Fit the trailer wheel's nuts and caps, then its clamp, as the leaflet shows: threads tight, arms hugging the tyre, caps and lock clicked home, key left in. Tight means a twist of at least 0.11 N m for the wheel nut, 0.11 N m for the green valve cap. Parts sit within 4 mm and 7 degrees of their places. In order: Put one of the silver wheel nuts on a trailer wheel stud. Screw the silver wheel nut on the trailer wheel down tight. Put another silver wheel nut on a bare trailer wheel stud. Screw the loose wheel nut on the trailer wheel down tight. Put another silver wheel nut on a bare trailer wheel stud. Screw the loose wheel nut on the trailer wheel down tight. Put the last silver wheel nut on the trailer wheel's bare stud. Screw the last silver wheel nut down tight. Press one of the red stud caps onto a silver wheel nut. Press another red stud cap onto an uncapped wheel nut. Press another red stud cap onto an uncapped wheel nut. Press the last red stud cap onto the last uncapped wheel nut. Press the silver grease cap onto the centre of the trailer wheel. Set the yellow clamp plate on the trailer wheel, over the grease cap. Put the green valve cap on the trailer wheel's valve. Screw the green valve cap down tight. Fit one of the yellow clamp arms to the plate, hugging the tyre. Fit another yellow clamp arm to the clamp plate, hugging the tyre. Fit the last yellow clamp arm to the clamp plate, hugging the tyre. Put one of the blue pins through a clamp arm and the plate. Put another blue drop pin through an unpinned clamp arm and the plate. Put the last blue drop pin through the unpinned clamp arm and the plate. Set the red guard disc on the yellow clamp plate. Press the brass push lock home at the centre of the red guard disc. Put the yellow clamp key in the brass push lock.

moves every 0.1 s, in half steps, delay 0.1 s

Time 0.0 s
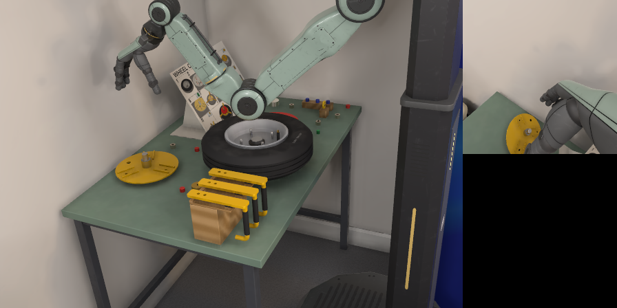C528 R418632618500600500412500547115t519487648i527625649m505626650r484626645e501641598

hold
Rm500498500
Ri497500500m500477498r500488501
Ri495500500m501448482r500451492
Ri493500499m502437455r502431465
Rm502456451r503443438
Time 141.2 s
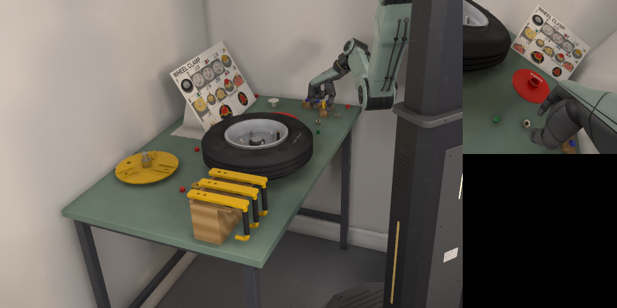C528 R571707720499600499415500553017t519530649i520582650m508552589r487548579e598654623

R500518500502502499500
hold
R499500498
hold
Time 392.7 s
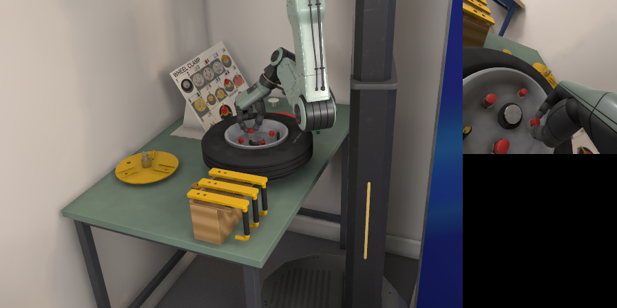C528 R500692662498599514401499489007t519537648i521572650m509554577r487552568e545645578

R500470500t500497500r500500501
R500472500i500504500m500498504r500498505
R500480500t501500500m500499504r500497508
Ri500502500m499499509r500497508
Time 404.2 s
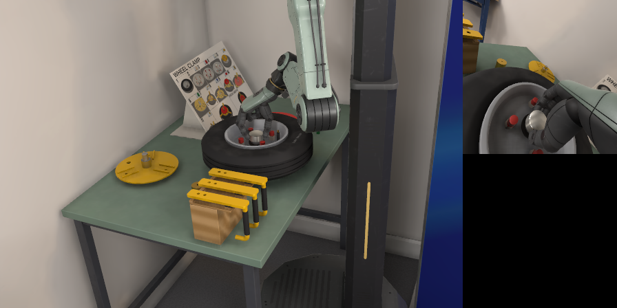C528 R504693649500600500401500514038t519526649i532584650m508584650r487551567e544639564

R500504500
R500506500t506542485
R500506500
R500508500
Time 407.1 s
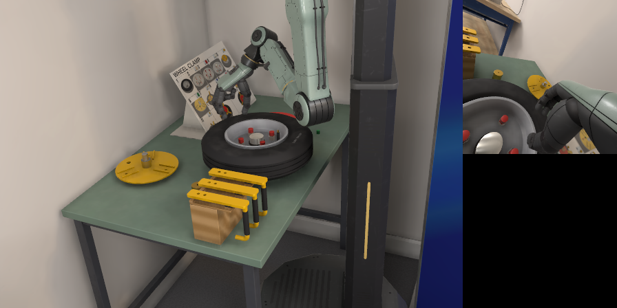C528 R482676662501600500402501478050t519521649i531591650m508591650r487548580e543650604

R402500531499472503500
R402500525499472503500
R400500515499474503500
R399500508502474504500
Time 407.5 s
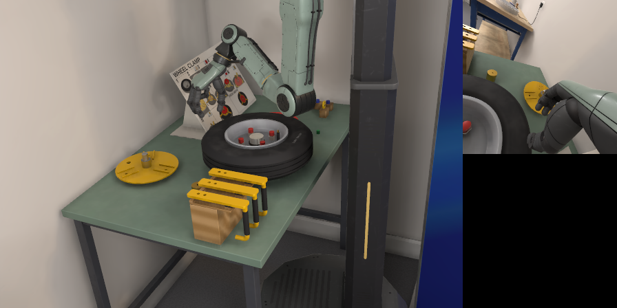C528 R461676668501600500409501458050t519521649i531591650m508591650r487548580e530650623

R398500500502474504500
R399500493499476503500
R400504486499478503500
R402508479501480502500
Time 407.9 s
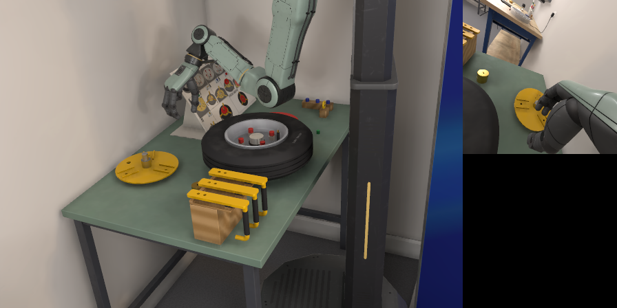C528 R441676668501600500418501443050t519521649i531591650m508591650r487548580e519647631

R406518473501480502500
R408528468499482503500
R416542466499484503500
R425554467502484504500
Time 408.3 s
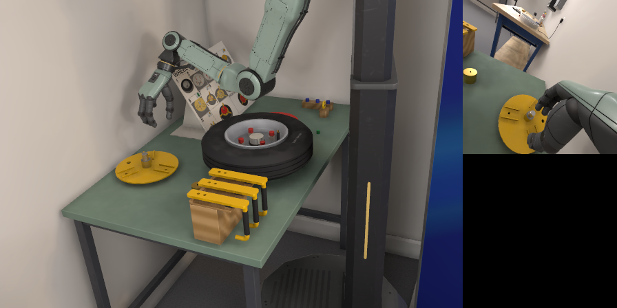C528 R420680662501600500428501431050t519521649i531591650m508591650r487548580e505641637

R442562470502486504500
R457564477499488503500
R474560485499490503500
R486548493502494504500
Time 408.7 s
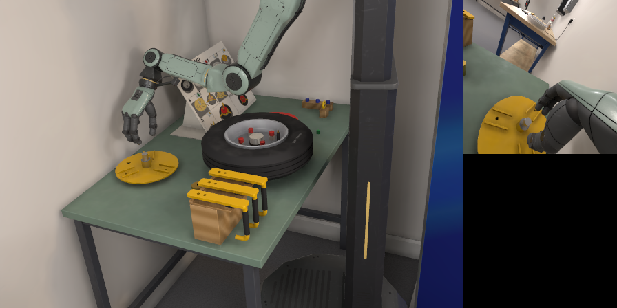C528 R407692655501600500436501423050t519521649i531591650m508591650r487548580e495637638

R497530497
R500510500501498502500
hold
hold
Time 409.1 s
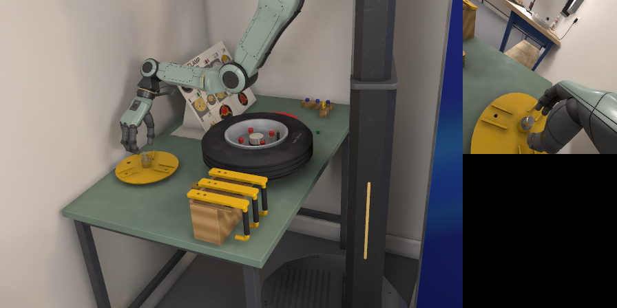C528 R405699654500600500439500421050t519521649i531591650m508591650r487548580e493635638

R502508495
R504514490500502500500
R505516487
R504516490
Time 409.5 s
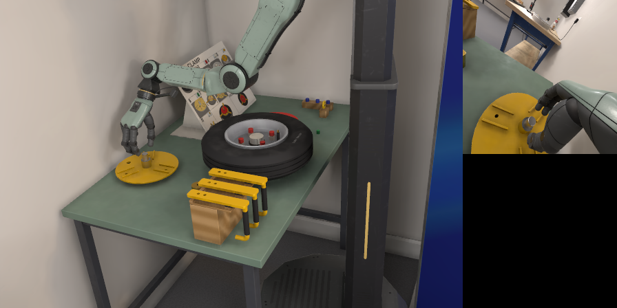C528 R406701653500600500438500421050t519521649i531591650m508591650r487548580e494636637

R501524493
R501534497
R500534500
R501532502
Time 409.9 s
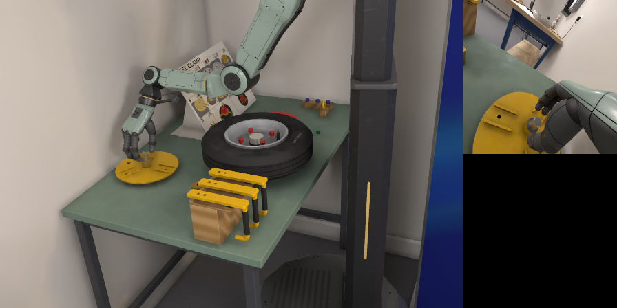C528 R406706652500600500438500422050t519521649i531591650m508591650r487548580e495637637

R500526500
R502520499t500502500i500499500m500498500
R500516500t500505500i500496500m500495500
R500512500i500496500
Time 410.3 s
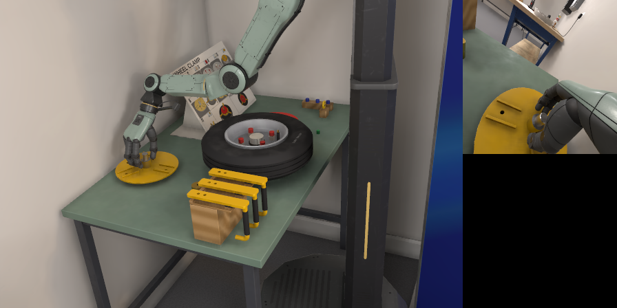C528 R406712652500600500438500422050t519522649i531591650m508590650r487548580e494636637

Rt500504500i500496500m500495500
Rt500504500i500496500m500495500
R500500500t500504500i500496500m500495500
Rt500504500i500496500m500495500
